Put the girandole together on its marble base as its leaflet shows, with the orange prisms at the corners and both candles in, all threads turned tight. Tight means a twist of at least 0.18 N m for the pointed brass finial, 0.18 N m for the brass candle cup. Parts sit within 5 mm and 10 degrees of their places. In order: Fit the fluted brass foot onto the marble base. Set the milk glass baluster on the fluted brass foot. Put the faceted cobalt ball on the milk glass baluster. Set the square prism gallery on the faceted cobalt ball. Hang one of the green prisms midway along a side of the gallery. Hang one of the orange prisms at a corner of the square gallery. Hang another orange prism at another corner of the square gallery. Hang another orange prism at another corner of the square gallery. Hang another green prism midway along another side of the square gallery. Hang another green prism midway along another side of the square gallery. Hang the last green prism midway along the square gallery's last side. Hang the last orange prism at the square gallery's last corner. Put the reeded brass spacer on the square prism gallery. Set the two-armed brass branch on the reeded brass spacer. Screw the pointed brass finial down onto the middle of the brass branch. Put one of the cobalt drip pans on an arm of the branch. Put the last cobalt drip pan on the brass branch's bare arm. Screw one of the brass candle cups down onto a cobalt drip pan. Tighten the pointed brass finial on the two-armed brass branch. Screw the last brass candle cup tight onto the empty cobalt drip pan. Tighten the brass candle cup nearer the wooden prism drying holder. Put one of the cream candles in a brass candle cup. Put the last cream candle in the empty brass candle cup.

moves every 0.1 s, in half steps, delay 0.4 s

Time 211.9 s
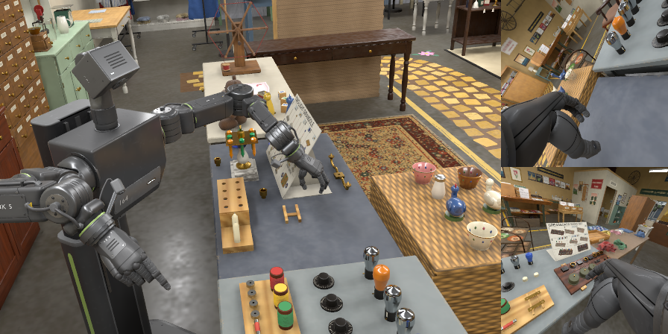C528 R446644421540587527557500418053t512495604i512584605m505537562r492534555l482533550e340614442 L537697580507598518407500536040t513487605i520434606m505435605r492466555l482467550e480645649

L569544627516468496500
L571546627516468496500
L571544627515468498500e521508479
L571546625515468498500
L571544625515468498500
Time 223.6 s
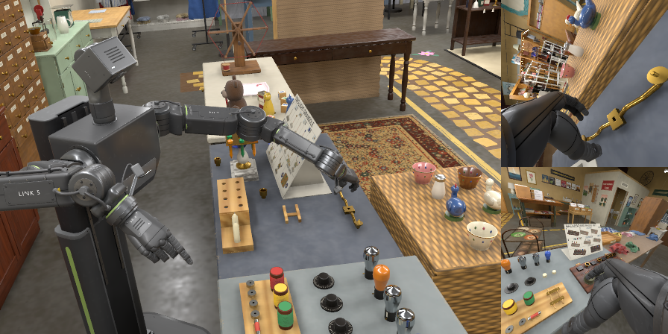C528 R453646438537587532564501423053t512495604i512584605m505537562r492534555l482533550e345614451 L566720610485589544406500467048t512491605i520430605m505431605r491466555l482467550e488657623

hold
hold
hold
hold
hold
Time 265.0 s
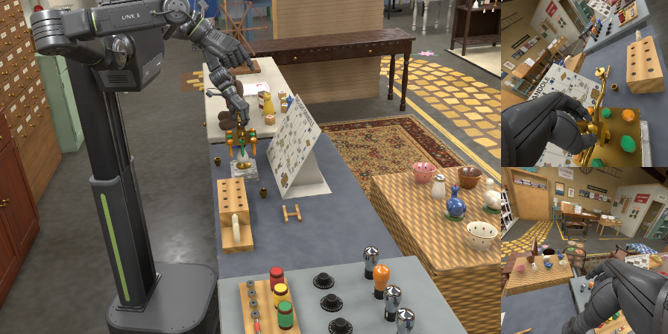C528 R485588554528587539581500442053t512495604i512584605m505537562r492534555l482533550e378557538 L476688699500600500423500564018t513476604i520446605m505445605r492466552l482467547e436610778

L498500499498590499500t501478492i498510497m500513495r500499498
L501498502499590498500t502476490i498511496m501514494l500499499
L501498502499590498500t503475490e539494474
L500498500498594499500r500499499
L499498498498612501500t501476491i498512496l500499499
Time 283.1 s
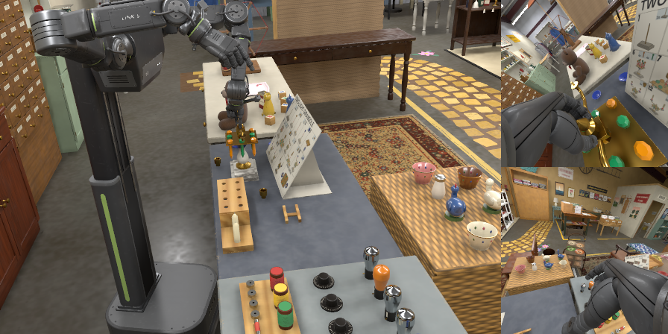C528 R485588553528587539581500442053t512495604i512584605m505537562r492534555l482533550e378557538 L476689699500600500519500402023t512478605i521442606m506443606r491464547l482465543e479588722

L499500502498356501500r500502503l501500501e474516582
L501500502498356501500e464522594
L501500502500356500500r500501503e449536608
L501500502500356500500l500500501
L500498506500356500500l500500501
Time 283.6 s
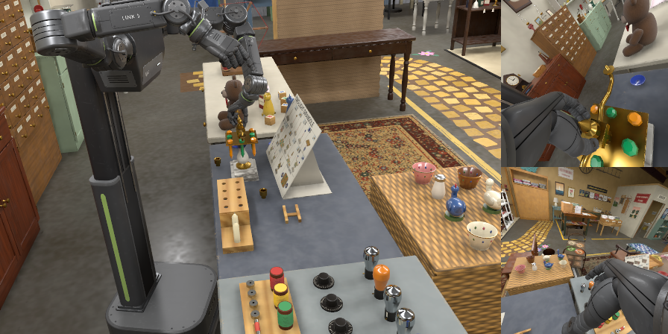C528 R485588553528587539581500442053t512495604i512584605m505537562r492534555l482533550e378557538 L476688699501600500585500448032t512483605i520438606m506438606r491465551l481467546e477592733

L500498506498354499500r500500501l500500501
L499498504498354499500l500500501
L499498504498356499500r500499501l500500501e419504591
L497498503496364501500
L497498503496380499500l501500501e431502563
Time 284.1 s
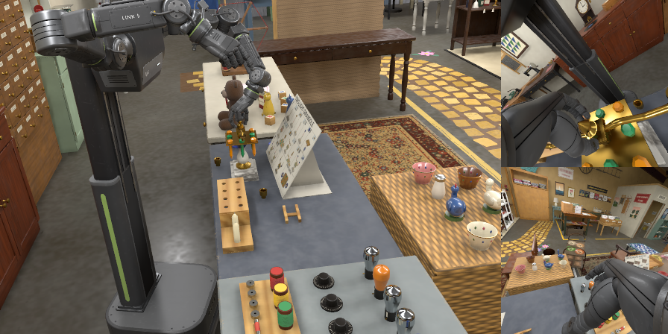C528 R485588554528587539581500442053t512495604i512584605m505537562r492534555l482533550e378557538 L476688699501600501591499543033t512483605i520438606m506438606r491467554l482467548e467597753

L498498501496396499500e446498547
L496496499496406499500e452510536
L493496496496412499500
L493496494496414499500e438546534
L497496497497414497500
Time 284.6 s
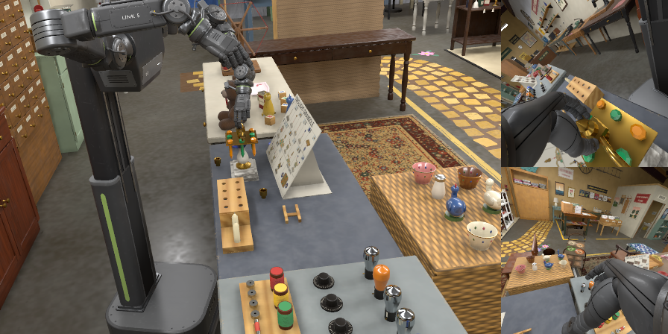C528 R485588554528587539581500442053t512495604i512584605m505537562r492534555l482533550e378557538 L477688700500600502510498599033t512483605i520438606m506438606r492466555l482467550e453598770

L500498500497410497500
L503500503499408496500
L504500501497428495500
L502500499497456495500
hold
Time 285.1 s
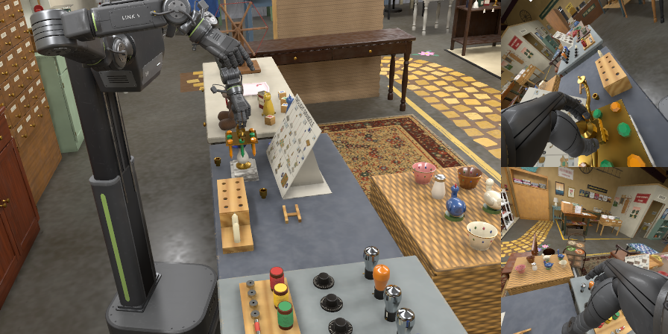C528 R485588554528587539581500442053t512495604i512584605m505537562r492534555l482533550e378557538 L476688700498600501452498588033t512483605i520438606m506438606r492466555l482467550e442603777

hold
L498500501501498498500
hold
L498498501
hold
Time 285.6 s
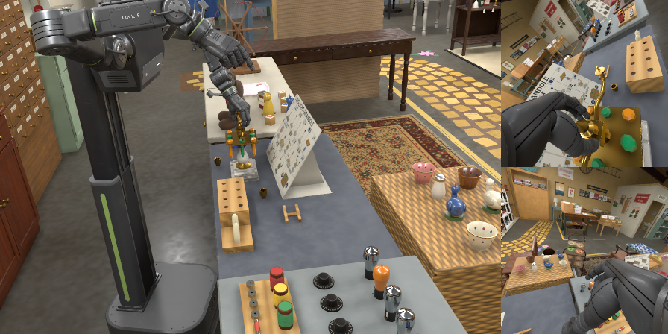C528 R485588554528587539581500442053t512495604i512584605m505537562r492534555l482533550e378557538 L476689700499600500423500564033t512483605i520438606m506438606r492466555l482467550e437610778

Lt500498500i500503500m499502500
Lt500494500i500506500m499506500
Li500506500
Lt500495500i500506500m500506500
Lt500499500i500503500m500503500
Lt501490497i499506498m500505498r500500499
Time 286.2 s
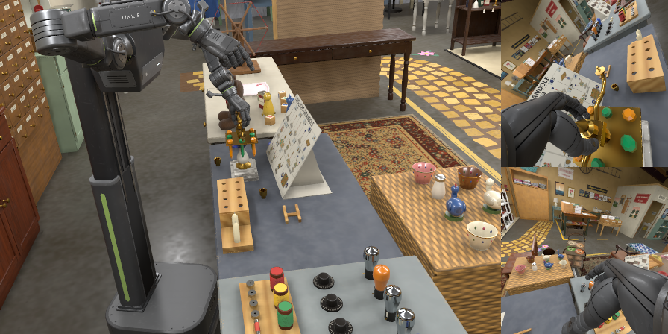C528 R485588554528587539581500442053t512495604i512584605m505537562r492534555l482533550e378557538 L476689700500600500423500564030t512482605i520440606m505439606r492466555l482467550e437610778

Lt502479492i498511496m500509495r500500497l500500498
Lt503472489i498514495m500513494
Lt503472489i498514495
Lt504472489r500500498l501500498
Lt504473489r500500498
L498500499500518500500t504475490i498513495m499512495r500500498l501500498
L498500499500540500500t503477491i498512496m499511495r500500498l500500498
L498500499500564500500t503478492m499510496r500500498
L498500499500578500500r500500498l500500498
L498498499500586500500t503479492i498511496r500499498l500499498
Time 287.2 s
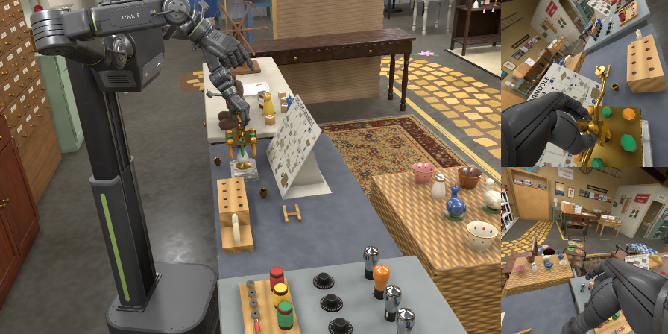C528 R485588554528587539581500442053t512495604i512584605m505537562r492534555l482533550e378557538 L476689700500600500423500564018t512476604i520445605m506445605r492466552l483467547e437610778

L498498499498588499500
L500498500498588499500t503479493m501509496
L500498500498588499500t503478492i498512496m501510496r500499499l500499499
L501498498498592499500t503477491
L499498498498610499500t502477491i498513496m500511495
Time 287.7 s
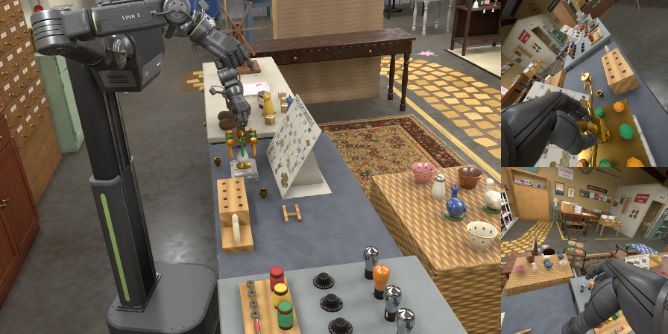C528 R485588554528587539581500442053t512495604i512584605m505537562r492534555l482533550e378557538 L476689700500600501449499586018t512476604i520445605m504446605r492466549l482467544e440605777

L497498497498630501500r499499499
L497498497498646501500t501476491i498514496
L497498497498654501500e581516411
L495498496499656502500e584502400
L495498496501658502500e588480386
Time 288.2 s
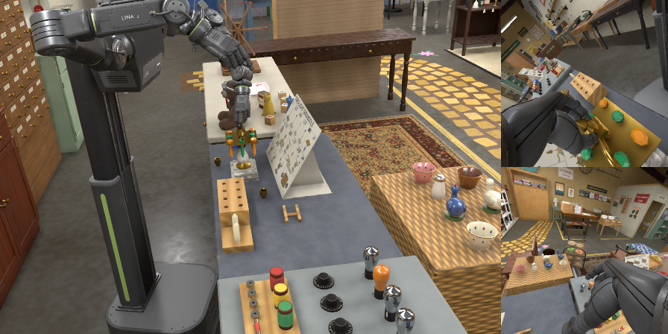C528 R485588553528587539581500442053t512495604i512584605m505537562r492534555l482533550e378557538 L476689700500600501508499600018t514476604i520445605m505445605r492465547l482465543e449602772

L495498496502658501500t501477491i498512496m500509496e588462374
L496498499502658501500e577452373
L496498501502658499500t500478492i499511496m500507497e564452377
L496498501502658499500e553444378
L496498501504660499500e541448383
